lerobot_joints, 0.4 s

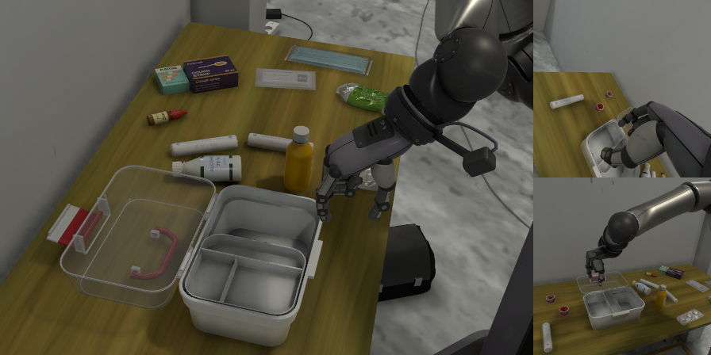R joints 154 15 47 103 111 68 -86, 485 -26 285, 0 1 -100, 89 -46 -1, 26, tips 13 13 105, 14 66 106, 5 37 61, -8 34 55. Torso joints 671. Camera 872 393 801, -42 -64 -64, -85 52 4
{"j1.pos": 154.3, "j2.pos": 14.8, "j3.pos": 47.1, "j4.pos": 103.4, "j5.pos": 110.7, "j6.pos": 68.3, "j7.pos": -86.0, "grip.pos": 32, "thumb_x.pos": 13.2, "thumb_y.pos": 13.2, "thumb_z.pos": 104.7, "index_x.pos": 13.6, "index_y.pos": 66.1, "index_z.pos": 105.6, "middle_x.pos": 5.2, "middle_y.pos": 36.9, "middle_z.pos": 61.5, "ring_x.pos": -8.2, "ring_y.pos": 33.9, "ring_z.pos": 54.7, "t1.pos": 670.8}

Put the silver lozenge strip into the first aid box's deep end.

{"j1.pos": 157.9, "j2.pos": 16.2, "j3.pos": 41.4, "j4.pos": 116.6, "j5.pos": 118.8, "j6.pos": 83.5, "j7.pos": -46.6, "grip.pos": 43, "thumb_x.pos": 12.2, "thumb_y.pos": 6.8, "thumb_z.pos": 104.8, "index_x.pos": 12.7, "index_y.pos": 71.4, "index_z.pos": 105.5, "middle_x.pos": 5.2, "middle_y.pos": 36.8, "middle_z.pos": 61.6, "ring_x.pos": -8.4, "ring_y.pos": 33.9, "ring_z.pos": 55.5, "t1.pos": 670.7}
